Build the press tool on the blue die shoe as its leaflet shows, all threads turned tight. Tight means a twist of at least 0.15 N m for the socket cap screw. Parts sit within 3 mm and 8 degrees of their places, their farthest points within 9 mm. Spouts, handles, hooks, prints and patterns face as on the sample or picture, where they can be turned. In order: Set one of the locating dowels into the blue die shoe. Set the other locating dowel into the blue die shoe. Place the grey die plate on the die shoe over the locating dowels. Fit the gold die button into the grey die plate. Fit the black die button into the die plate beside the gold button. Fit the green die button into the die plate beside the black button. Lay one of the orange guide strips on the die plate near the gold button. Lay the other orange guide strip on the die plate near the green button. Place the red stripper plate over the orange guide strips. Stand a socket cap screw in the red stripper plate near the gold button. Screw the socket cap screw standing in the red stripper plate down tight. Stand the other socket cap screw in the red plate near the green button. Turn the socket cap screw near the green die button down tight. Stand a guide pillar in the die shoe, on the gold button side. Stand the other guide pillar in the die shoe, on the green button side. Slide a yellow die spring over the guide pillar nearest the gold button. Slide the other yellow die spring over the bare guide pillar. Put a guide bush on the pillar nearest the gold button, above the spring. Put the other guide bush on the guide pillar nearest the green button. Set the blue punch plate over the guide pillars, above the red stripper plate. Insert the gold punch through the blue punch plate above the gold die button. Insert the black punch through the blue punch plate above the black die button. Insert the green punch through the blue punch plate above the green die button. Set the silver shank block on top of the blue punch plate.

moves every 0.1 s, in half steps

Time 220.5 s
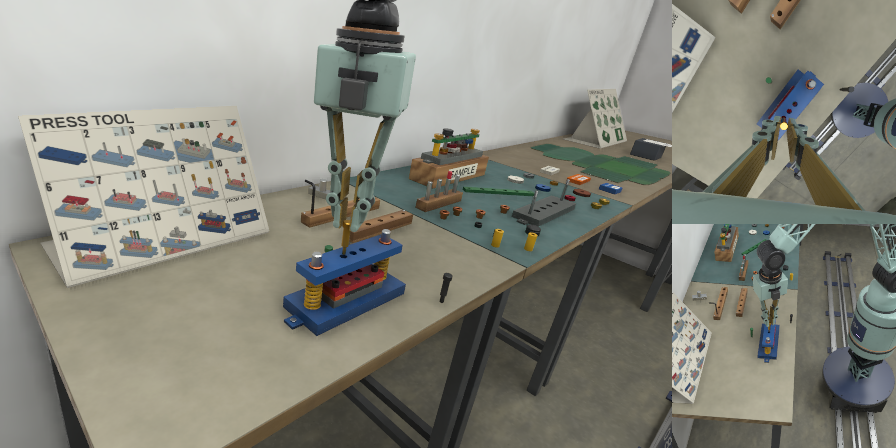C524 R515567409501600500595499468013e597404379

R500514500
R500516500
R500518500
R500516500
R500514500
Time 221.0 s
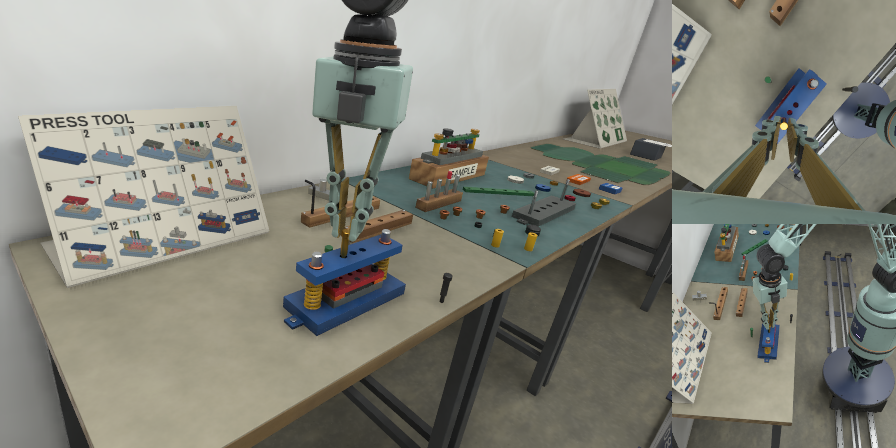C524 R515572410501600500595499468013e595406380

R500512500
R500518500
R500526500
R500532500
R500534500
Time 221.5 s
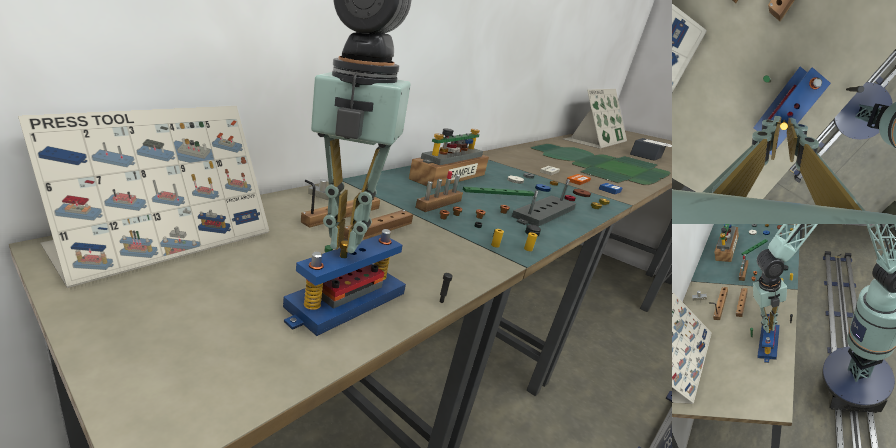C524 R515577409501600500595499468013e592408381

R500528500
R500522500
R500520500
R500524500
R500532500
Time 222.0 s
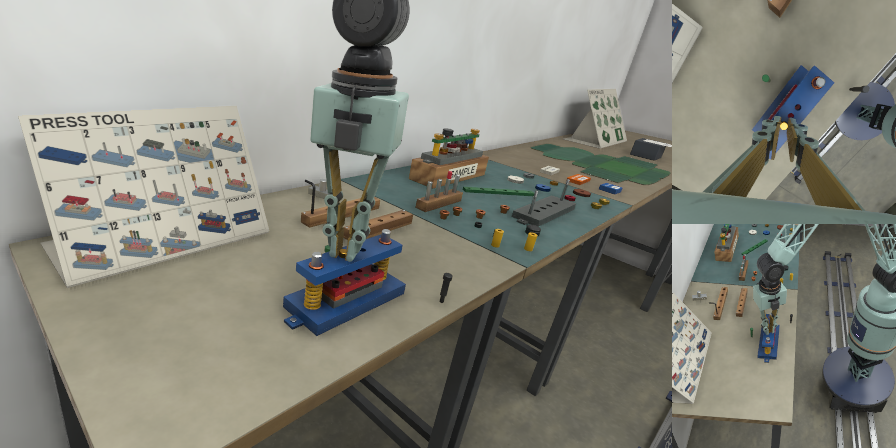C524 R515580409501600500595499468013e589409382

R500540500
R500542500
R500538500
R500524500
R500508500
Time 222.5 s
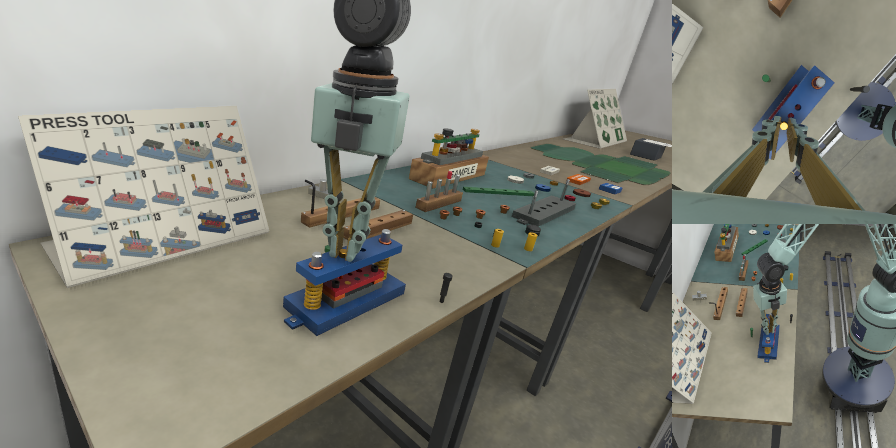C524 R515580409500600500595500468013e589409382

R500504500
hold
hold
R500504500500500500514
hold
hold
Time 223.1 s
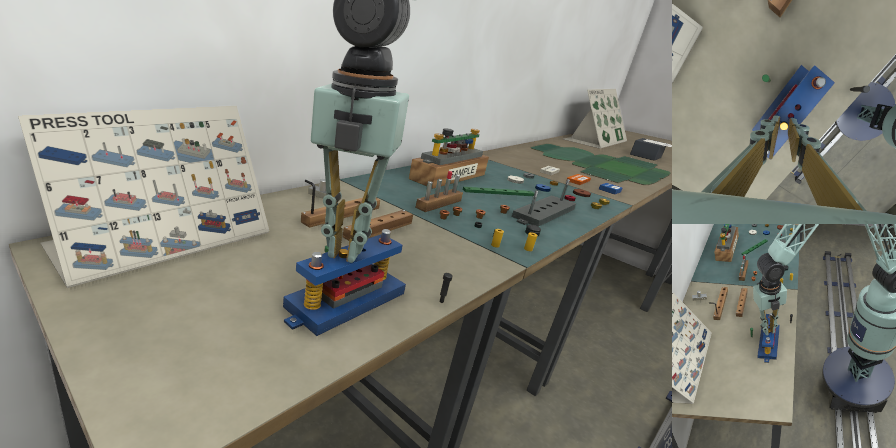C524 R515581409501600500595499468019e589409382

hold
R500502500
hold
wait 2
R500486500
R504468501
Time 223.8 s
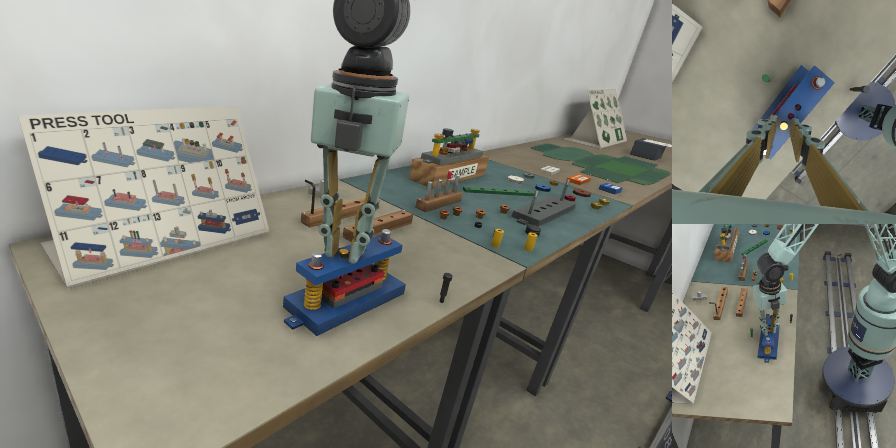C524 R515581409501600500595499468028e590409382

R529454506500508500500
R560454512500520500504
R595466517500530500500
R614482521500536500500
R624496523500538500500
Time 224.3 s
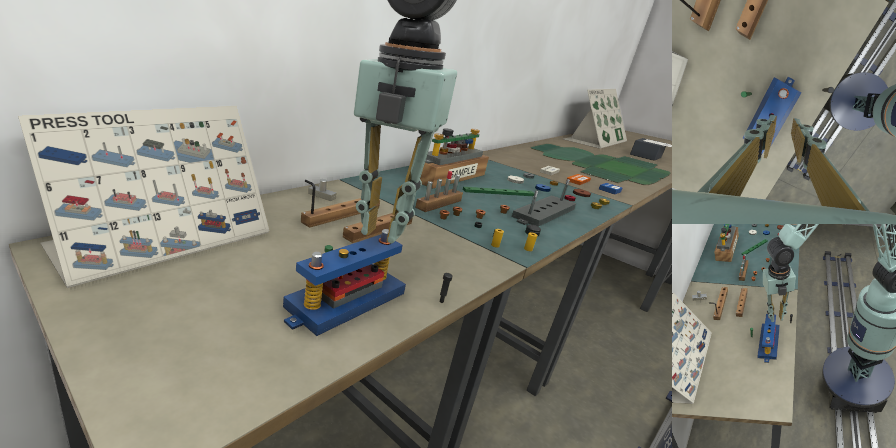C524 R532571413499600500587501451032e607400380

R624508521500538498500
R620526520499538496500
R608546520499534496500
R577564516501524496500
R545570508501514496500
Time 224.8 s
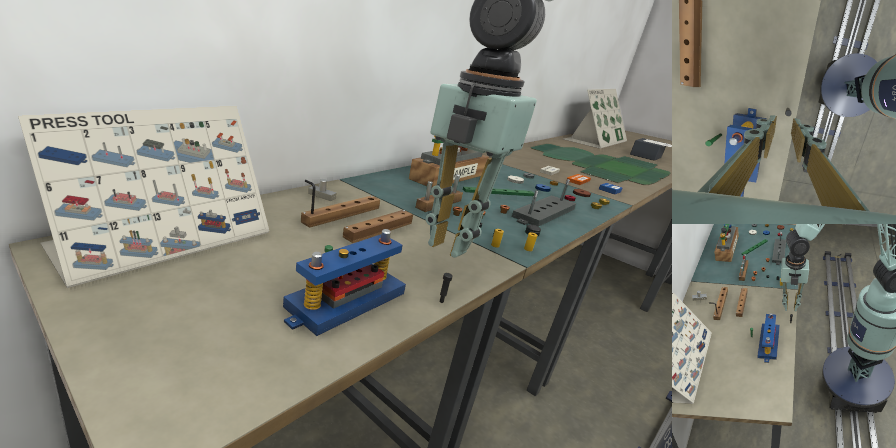C524 R559577418498600499570501428032e619396384

R517560504
R506536499
R500514498
R500504500502500498500
hold
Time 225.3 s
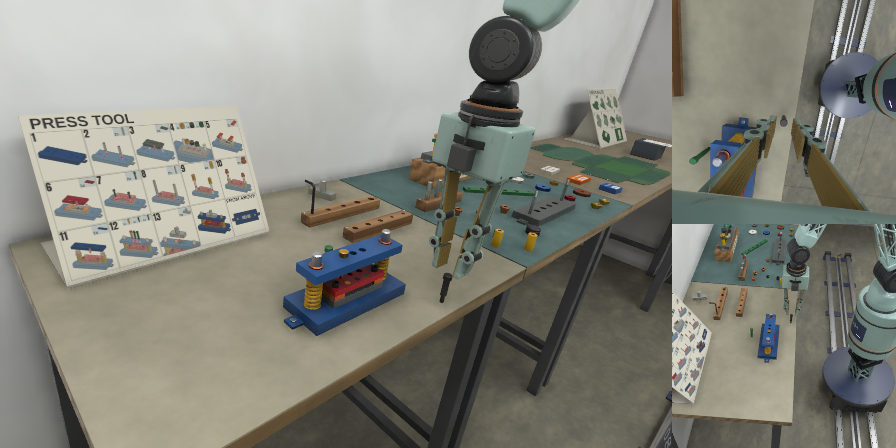C524 R563587418500600500567500425032e612400388

hold
R498512500
R498520500
R498524500
R500518498
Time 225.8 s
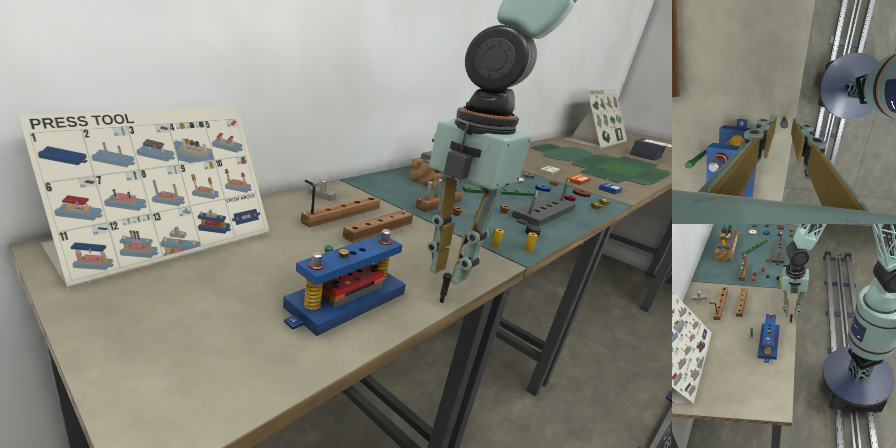C524 R563591418500600500567500425032e609401390

R500510500
R500504500
R502500500
R500500500500500500476
R500500500
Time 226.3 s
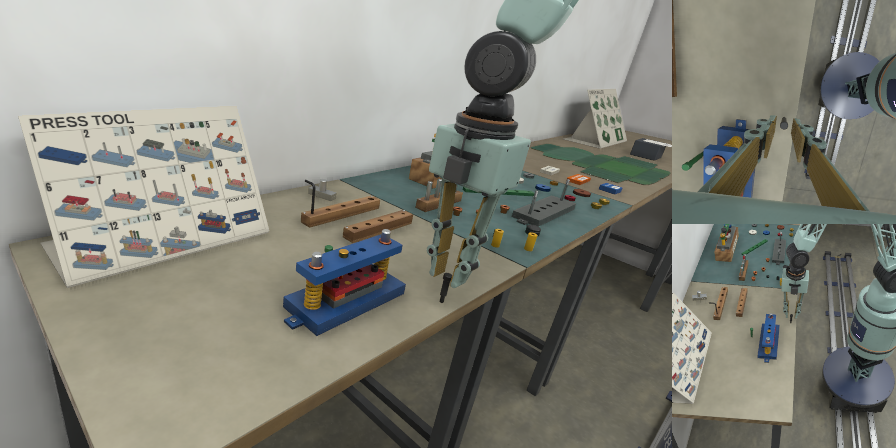C524 R563592418500600500567500425031e608402391

hold
hold
hold
hold
hold
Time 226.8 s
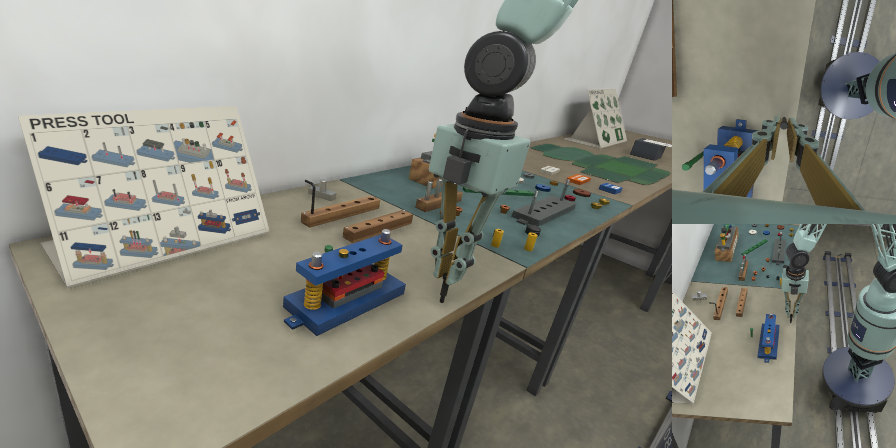C524 R563592418500600500567500425014e608402391

hold
hold
hold
R498482500
R492462499
R469438496
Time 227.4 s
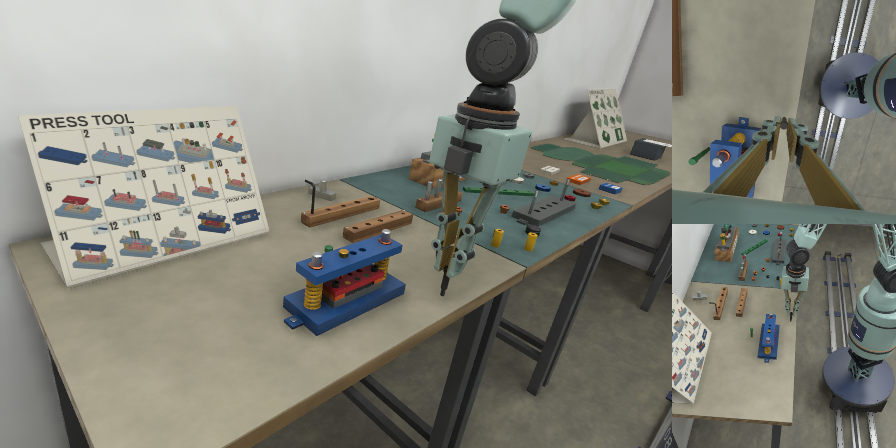C524 R562587418500600500567500425013e610400389

R441428494
R420422491
R410422488
R401426487
R399430488499500504500
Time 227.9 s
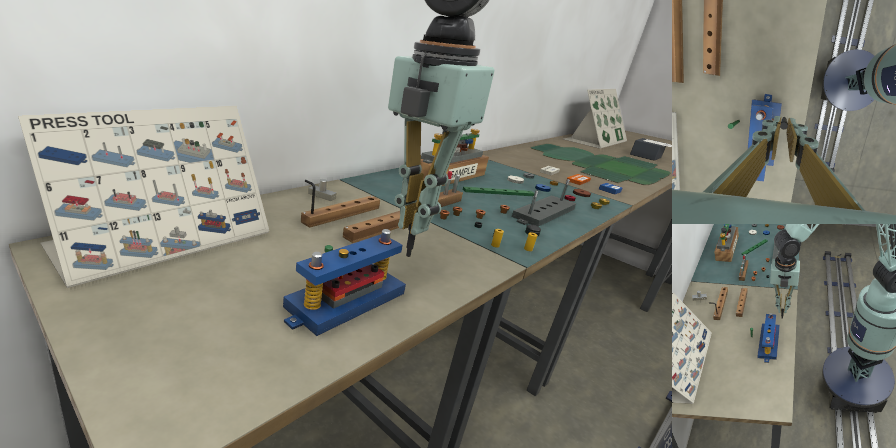C524 R542569416501600501566500425013e613397380

R393440488
R395456488501500504500
R414498490
R443536494
R471546498
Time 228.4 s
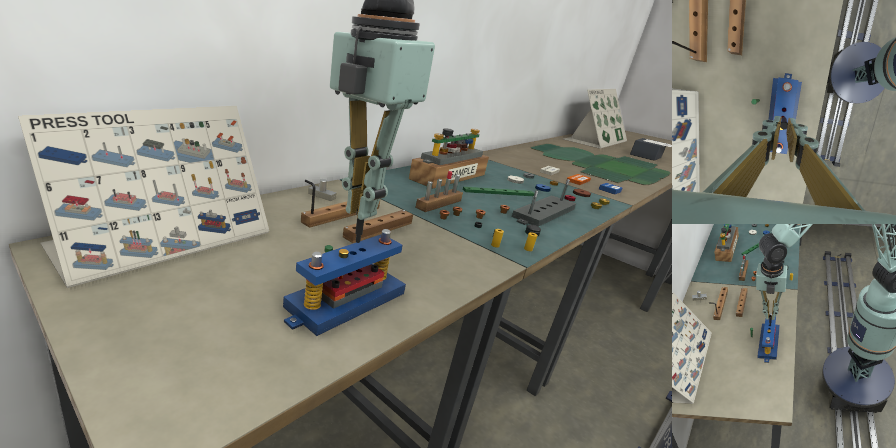C524 R520563413501600502566500425013e603402379

R492530499
R500514500
R500506500
hold
hold
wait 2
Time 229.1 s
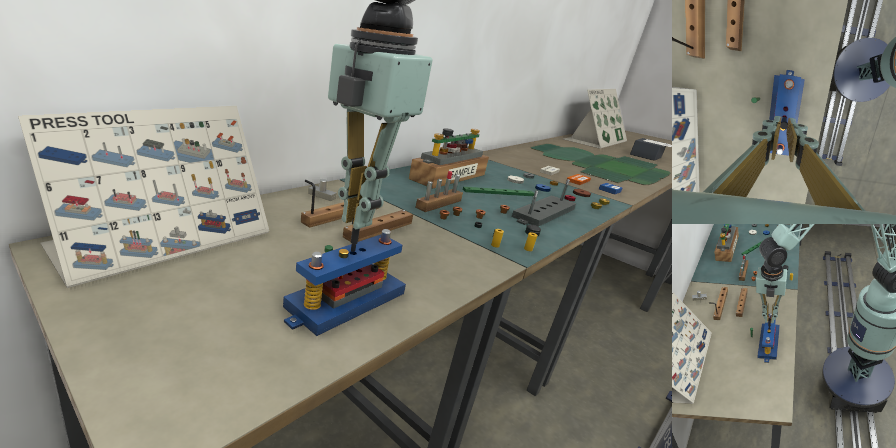C524 R519567413499600501566501425013e600403380

hold
R500502500
R500504500
R500510500
R500516500
R500518500
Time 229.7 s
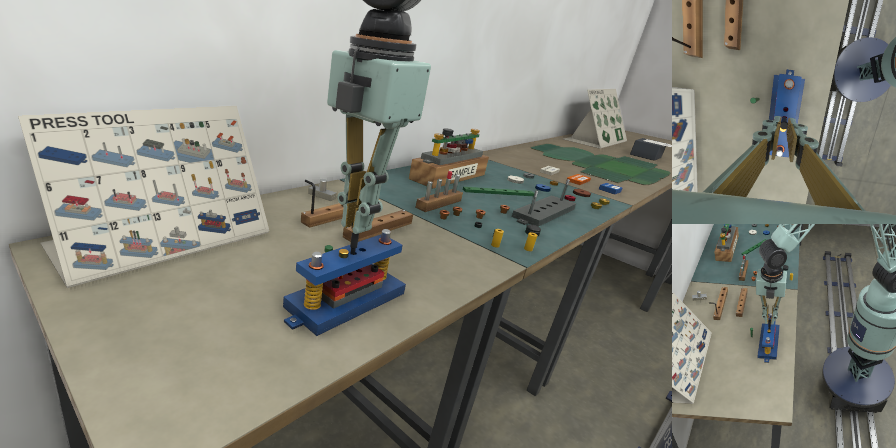C524 R519570413499600501566501425013e599403381

R500516500
R500512500
R500514500
R500520500
R500528500
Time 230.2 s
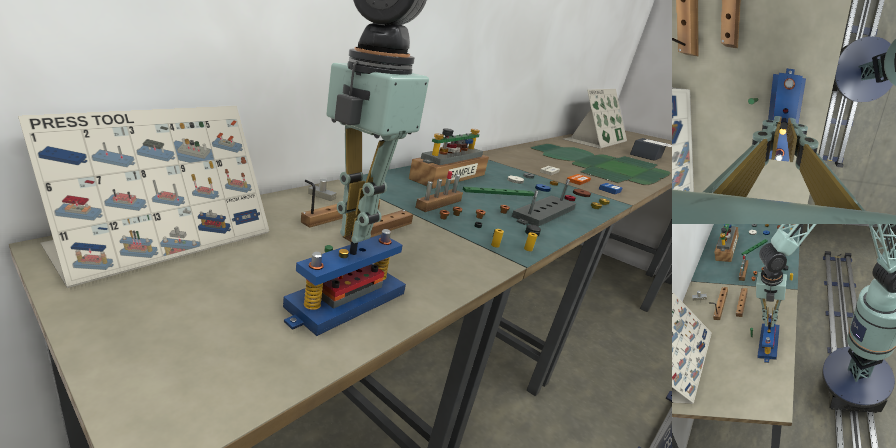C524 R519573413499600501566501425013e597405382

R500532500
R500532500
R500526500
R500522500
R500520500
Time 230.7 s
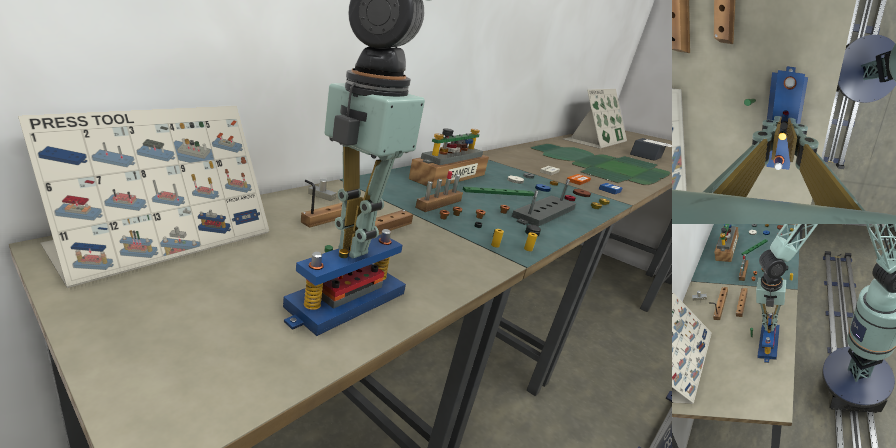C524 R519580413499600501566501425013e592408383

R500522500
R500530500
R500538500
R500540500
R500534500
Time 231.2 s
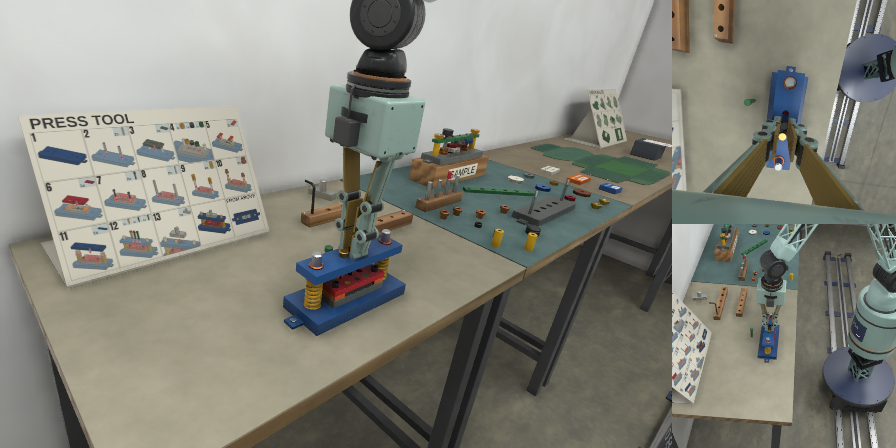C524 R519581413499600501566502425013e592408384

R500518500
R500502500
R500500500
R500498500
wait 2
R500498500500500500515
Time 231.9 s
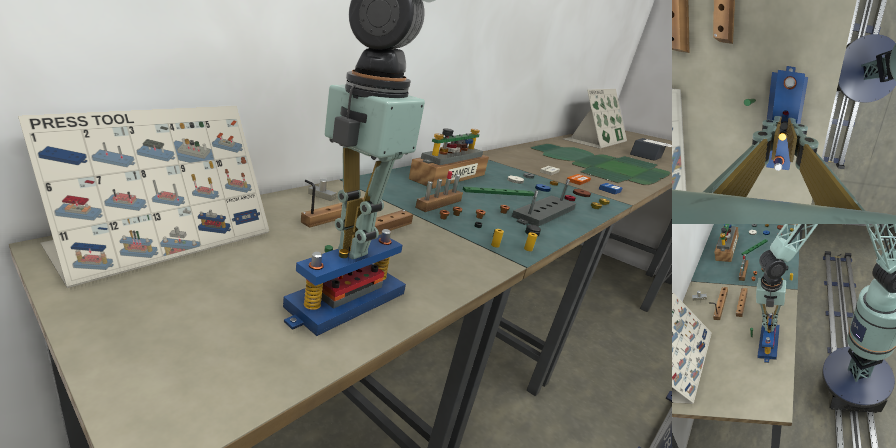C524 R519581413499600501566501425013e592408383

hold
hold
hold
R500502500
hold
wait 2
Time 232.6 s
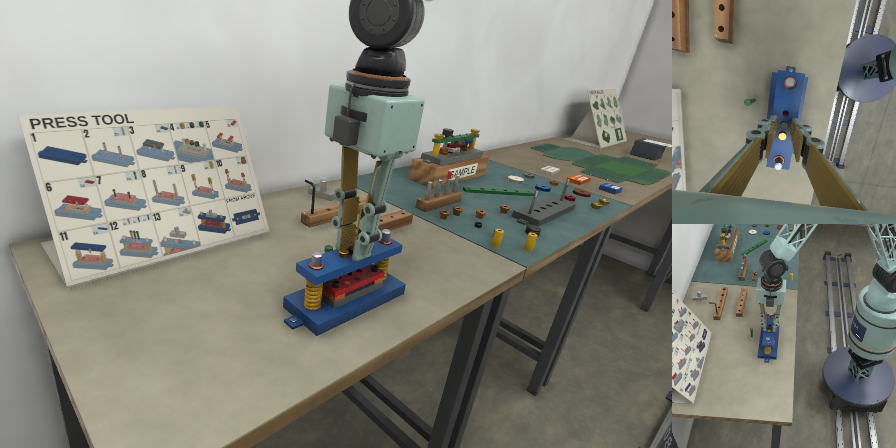C524 R519581413499600501566501425028e592408383

R500486500
R497470506
R486462532
R472474562498500500504
R460498588498500498500
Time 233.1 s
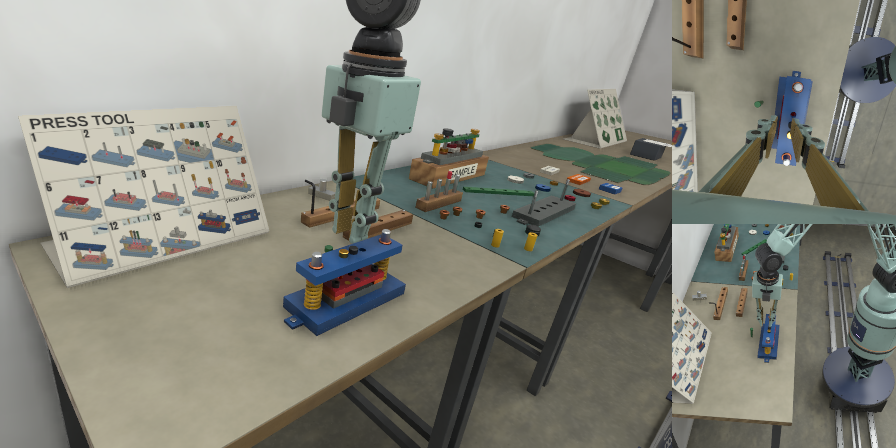C524 R517575417499600501567502425028e594407385

R458524595
R467554571
R483566541
R492556515502500502500
R499536504
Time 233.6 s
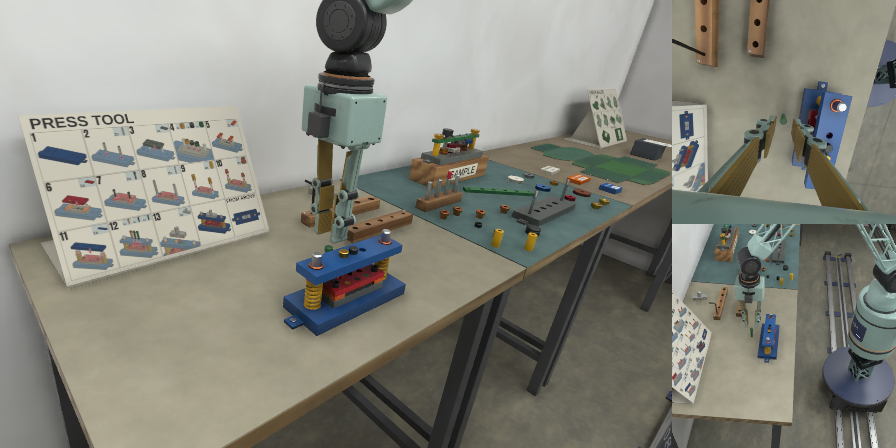C524 R509584434501600499567499425032e583417397

R502516500
hold
R500500500
hold
R498502500
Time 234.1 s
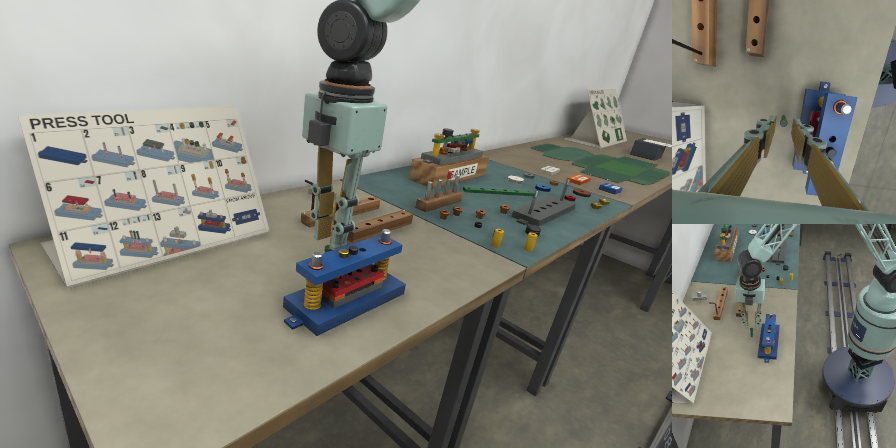C524 R510588434500600500567500425032e582417397

R498510500
R498520500
R500522500
R500520498
hold
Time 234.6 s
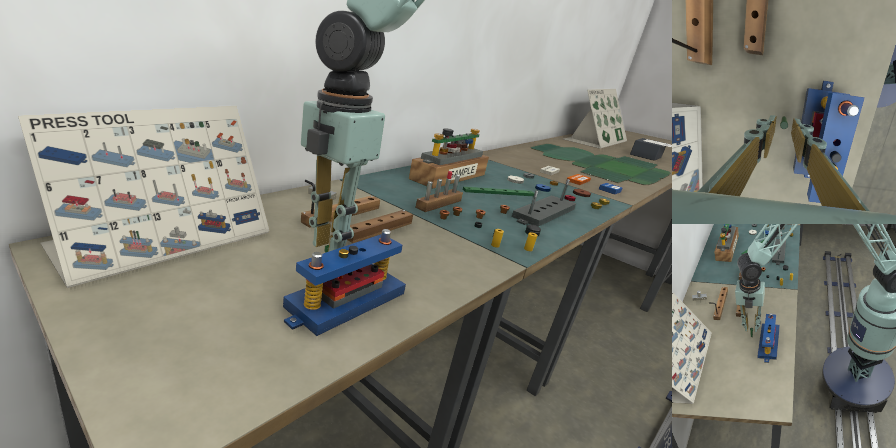C524 R509592434500600500567500425032e580419399

R500504500
hold
R500500500500500500475
R500500500
hold
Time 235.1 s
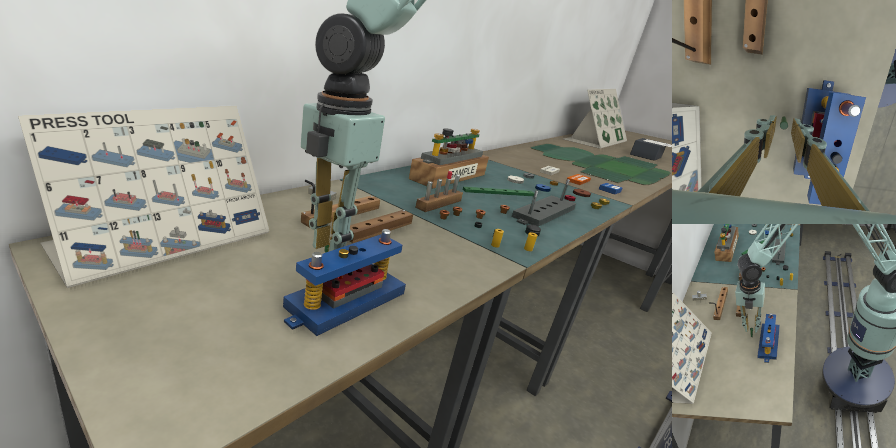C524 R509592434500600500567500425027e580420399

hold
hold
hold
hold
hold
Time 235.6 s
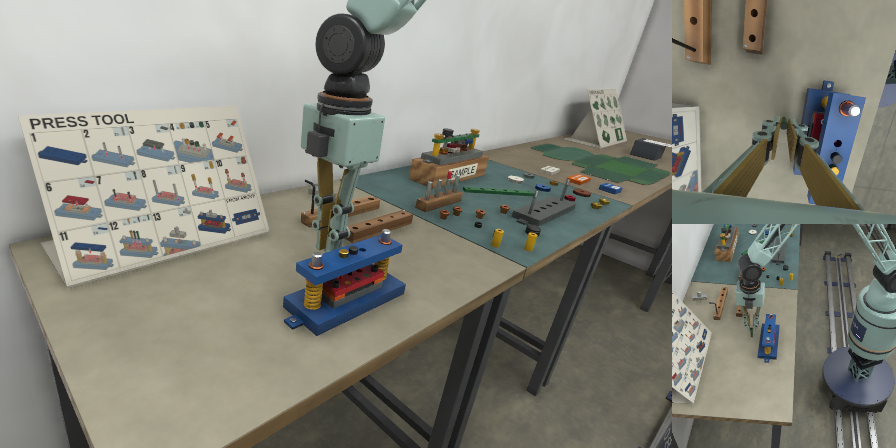C524 R509592434500600500567500425013e580420399

hold
hold
R500484500
R500462500
R502430498
R503410495
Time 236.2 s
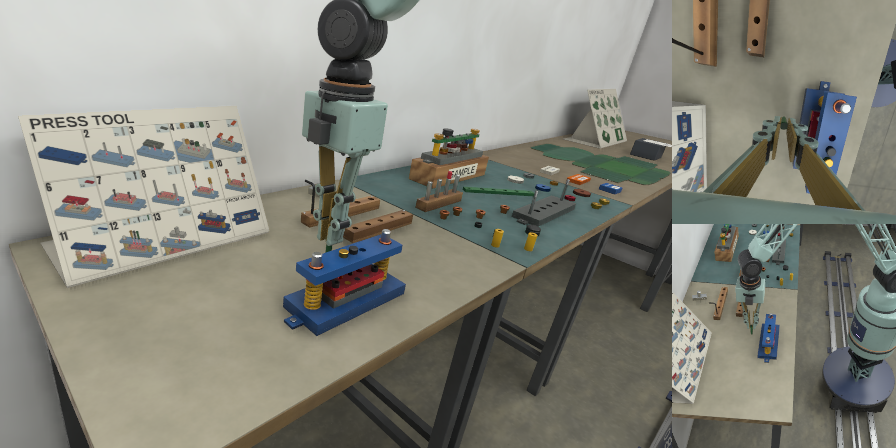C524 R509585434500600500567500425013e584416396

R509394489
R519396477
R538422452
R555456430
R555492428
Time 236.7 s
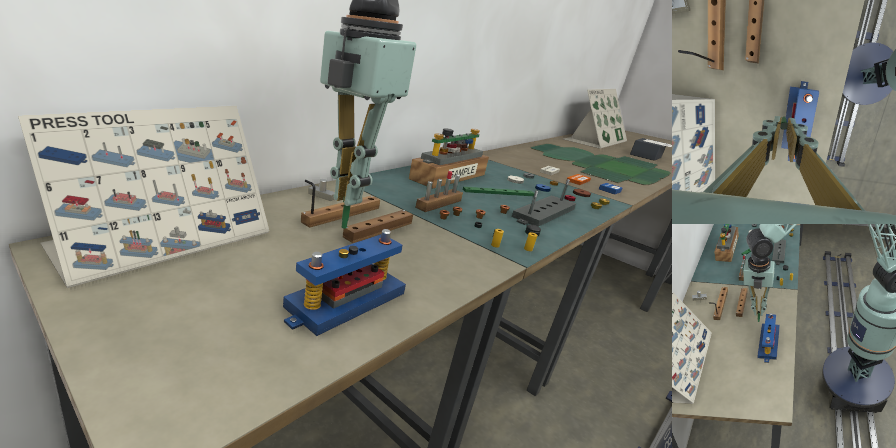C524 R515564427499600500566501425013e600404385

R548512441
R526524466
R510524486
R502516500
hold
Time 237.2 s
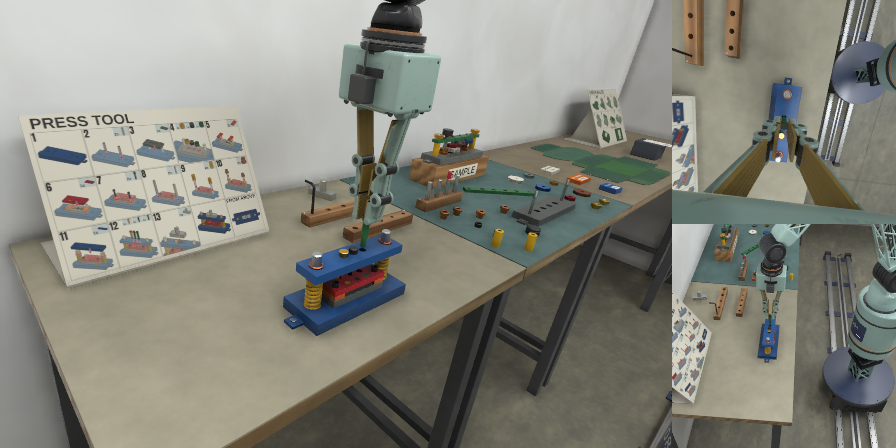C524 R523567417500600500567500425013e603402382

R500500500
hold
hold
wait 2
R500502500
R500506500
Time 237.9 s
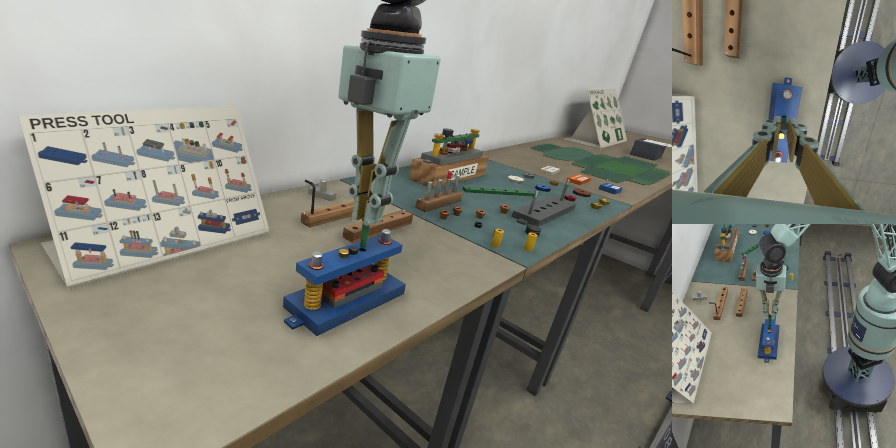C524 R523567417500600500567500425013e602402382

R500512500
R500516500
R500516500
R500514500
R500514500
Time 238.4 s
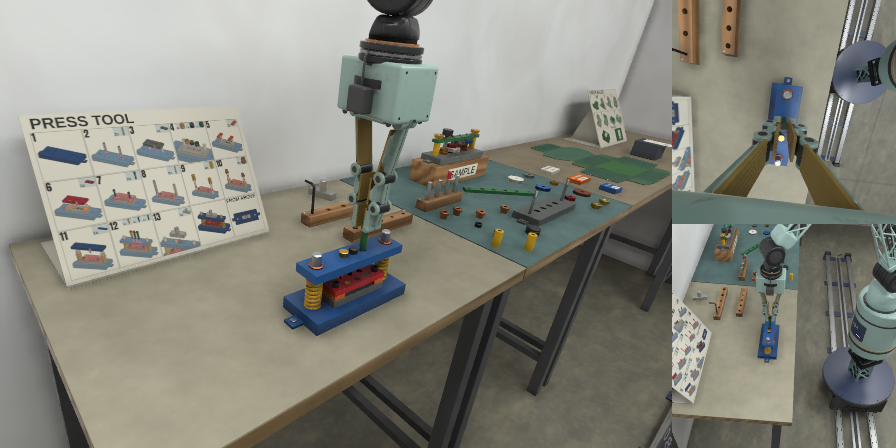C524 R523571417500600500567500425013e600403383

R500516500
R500522500
R500528500
R500534500
R500532500
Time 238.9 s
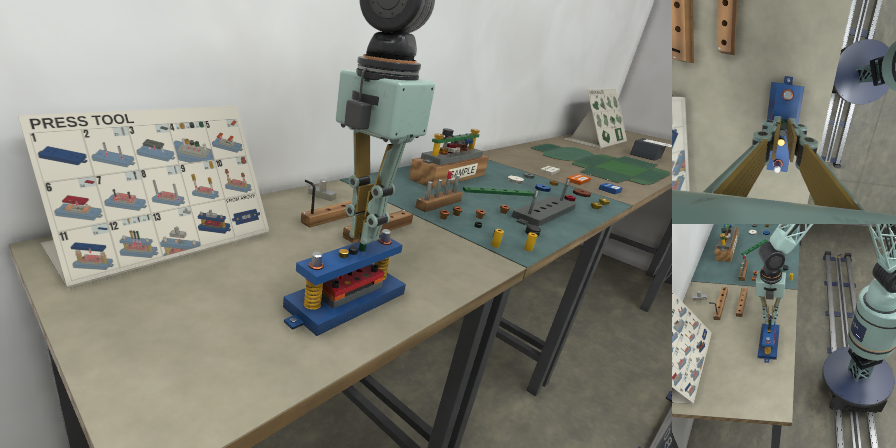C524 R523577417500600500567499425013e597406385

R500526500
R500520500
R500520500
R500522500
R500530500
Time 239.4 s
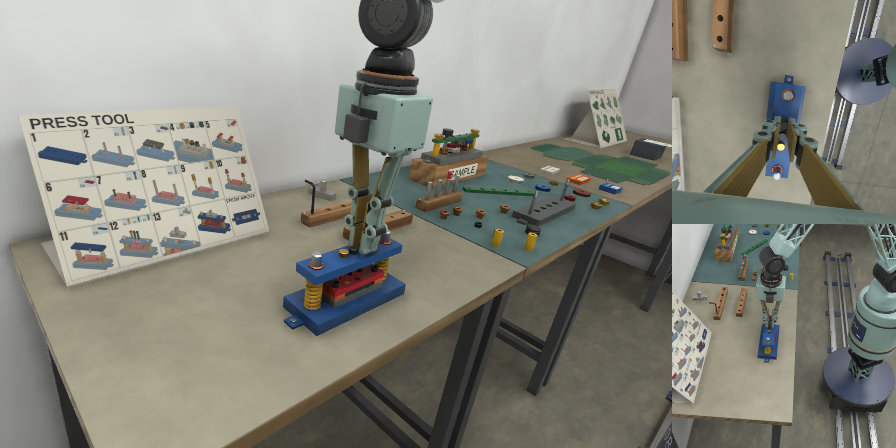C524 R523580417500600500567500425013e594407386

R500538500
R500540500
R500536500
R500518500
R500502500
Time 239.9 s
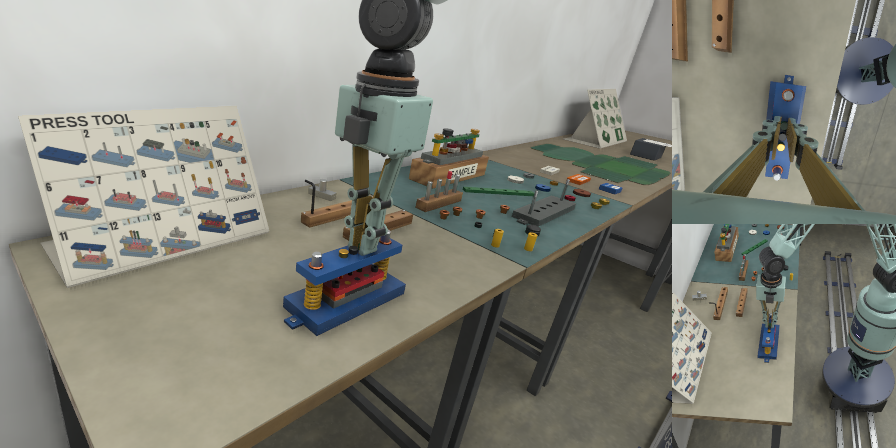C524 R523581417500600500566500425013e594407386

R500498500
hold
hold
R500498500500500500515
hold
hold
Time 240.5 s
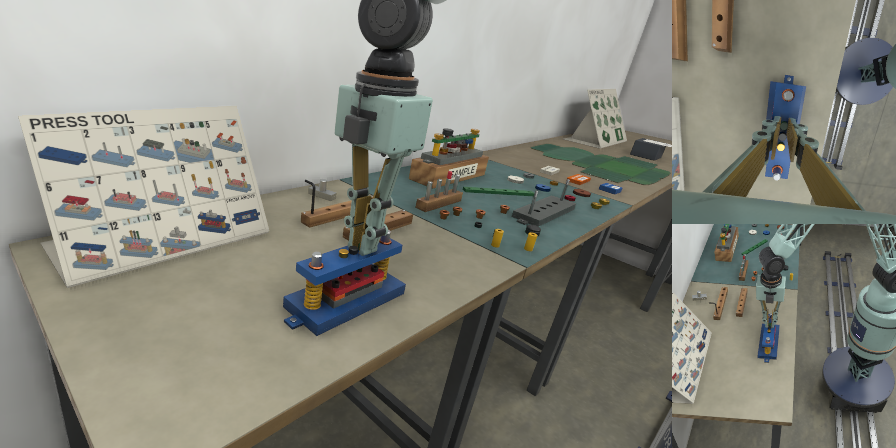C524 R523581417500600500566500425014e594407386

hold
hold
hold
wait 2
R500484500
R499466504
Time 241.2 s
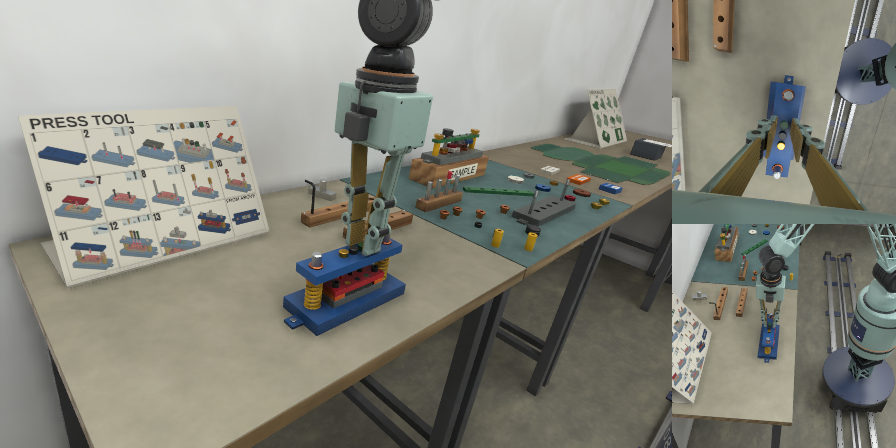C524 R523579417500600500567500425028e595407386

R496448527502508502500
R492446558503518504516
R488462590503528508500
R483486613503536510500
R481506626506540511500
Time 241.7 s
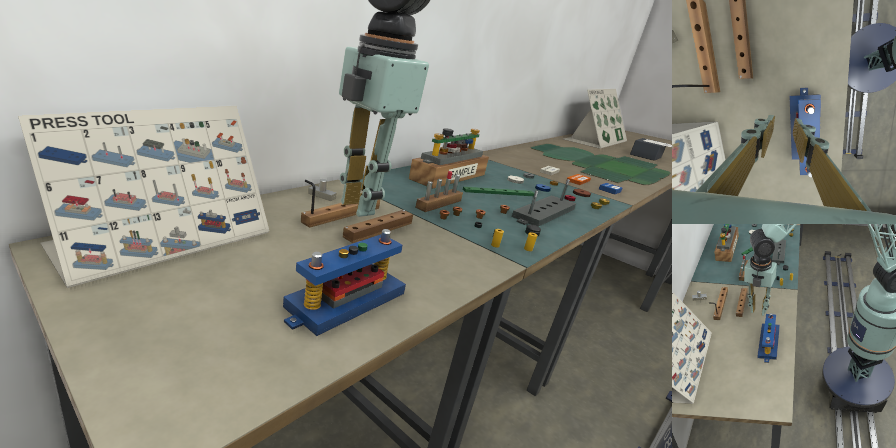C524 R520569437495600502548504413044e601405391

R481514628506540511500
R481516626508540513500
R481520628508540513500
R483518625506538513500
R481518628506538513500
